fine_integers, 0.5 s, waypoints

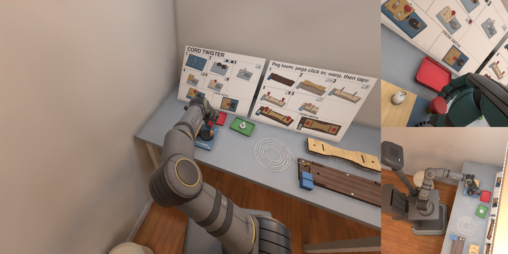R 526 136 49, -1 0 -100, 79 -61 0, 28, tips 12 18 104, 20 60 105, 5 58 105. Base. Head 7 50. Camera 16 170 617, 64 8 -76, 13 -99 0
52600,13622,4914,-28166,-13905,104,2802,1231,1839,10437,2021,5961,10523,533,5840,10497,0,0,0,1293,8682

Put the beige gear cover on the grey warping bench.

52599,13630,4935,-28165,-13901,97,3985,1231,1231,10437,2021,6535,10540,533,6547,10504,0,-5,2,1295,8679
